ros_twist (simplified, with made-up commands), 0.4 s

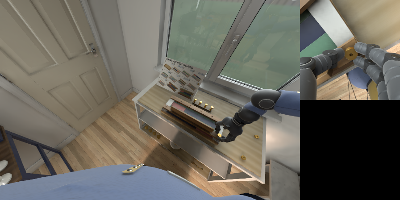R 498 -395 831, 0 0 -100, -89 -46 0, 17, tips 0 -22 177, 15 17 178, -15 18 179. Base. Camera 130 10 1513, 63 15 -76, 23 -97 -1

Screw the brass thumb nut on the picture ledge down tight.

twist: {linear: {x: 0.001, y: -0.007, z: 0.001}, angular: {x: 0.01, y: 0.01, z: -1.82}}
gripper: {position: 0.000}
thumb: {thumb_x: 0.000, thumb_y: 0.025, thumb_z: -0.010}
index: {index_x: 0.000, index_y: -0.018, index_z: -0.004}
middle: {middle_x: 0.000, middle_y: -0.025, middle_z: -0.008}
cmd_vel: {linear: {x: 0.000, y: 0.000}, angular: {z: 0.000}}
